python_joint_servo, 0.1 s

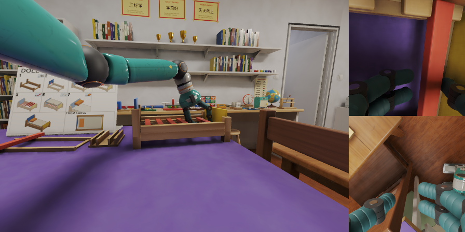R joints 135 105 -85 133 111 -91 -122, 375 -293 970, 9 0 -100, -100 0 -9, 25, tips 0 -22 145, 12 21 146, -12 21 147. L joints 90 60 -46 62 -95 75 -24, 709 293 826, 30 -27 -91, 67 -62 41, 30, tips 0 46 145, 12 0 142, -12 -1 142. Torso joints 367. Base. Head 34 9. Camera 170 52 949, 82 56 -15, 56 -83 0
right.servo_j([2.360, 1.824, -1.477, 2.328, 1.943, -1.588, -2.133])
right.gripper.move(0.025)
right.move_thumb(0.000, -0.022, 0.145)
right.move_index(0.012, 0.021, 0.146)
right.move_middle(-0.012, 0.021, 0.147)
left.servo_j([1.573, 1.045, -0.801, 1.079, -1.663, 1.302, -0.426])
left.gripper.move(0.030)
left.move_thumb(0.000, 0.046, 0.145)
left.move_index(0.012, 0.000, 0.142)
left.move_middle(-0.012, -0.001, 0.142)
torso.move(0.367)
base.move(0.000, 0.000, 0.000)
head.move(0.598, 0.149)

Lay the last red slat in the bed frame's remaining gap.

right.move_index(0.012, 0.020, 0.146)
left.servo_j([1.604, 1.053, -0.800, 1.078, -1.657, 1.337, -0.424])
left.gripper.move(0.029)
left.move_thumb(0.000, 0.045, 0.146)
left.move_index(0.012, -0.001, 0.142)
left.move_middle(-0.012, 0.000, 0.142)
